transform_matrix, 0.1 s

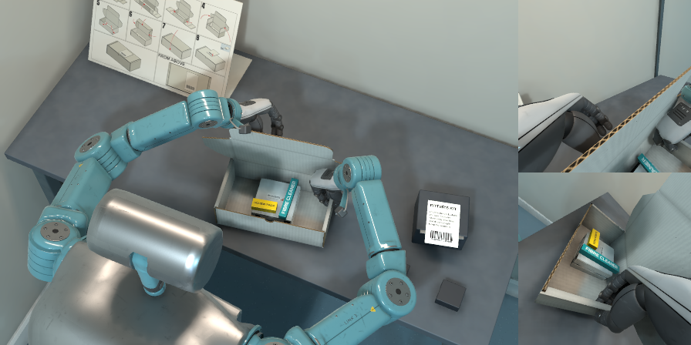R 591 -117 858, 5 -18 -98, 18 97 -17, 6, tips 11 34 123, 22 50 124, 5 58 125. L 607 45 999, 2 -47 -88, -100 0 -2, 13, tips 15 -33 124, 21 -61 125, 4 -61 125. Base. Camera -263 -436 2454, 45 27 -85, 50 -87 -1
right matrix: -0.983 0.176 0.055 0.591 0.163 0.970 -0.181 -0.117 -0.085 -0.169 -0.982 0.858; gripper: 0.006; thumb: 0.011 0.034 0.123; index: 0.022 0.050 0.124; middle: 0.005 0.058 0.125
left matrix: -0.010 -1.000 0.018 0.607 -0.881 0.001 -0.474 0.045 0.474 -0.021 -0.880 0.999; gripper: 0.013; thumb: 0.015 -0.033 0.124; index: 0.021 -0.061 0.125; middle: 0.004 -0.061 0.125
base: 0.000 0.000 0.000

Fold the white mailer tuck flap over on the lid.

right matrix: -0.984 0.174 0.041 0.590 0.163 0.969 -0.183 -0.118 -0.071 -0.174 -0.982 0.852; gripper: 0.000; thumb: 0.018 0.056 0.114; index: 0.020 0.039 0.118; middle: 0.005 0.049 0.121
left matrix: 0.067 -0.997 0.040 0.622 -0.878 -0.078 -0.473 0.042 0.475 -0.004 -0.880 1.044; gripper: 0.035; thumb: 0.015 -0.021 0.124; index: 0.021 -0.072 0.125; middle: 0.004 -0.072 0.125
